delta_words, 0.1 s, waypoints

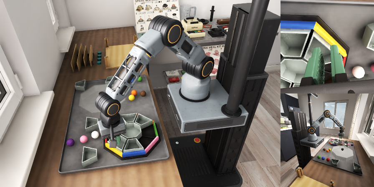R -138 672 593, 0 100 0, -94 0 -34, 14. Base. Camera 753, -3 59 80, 100 5 0

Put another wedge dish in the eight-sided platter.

R left 53 near 11 cw 5 B500500500
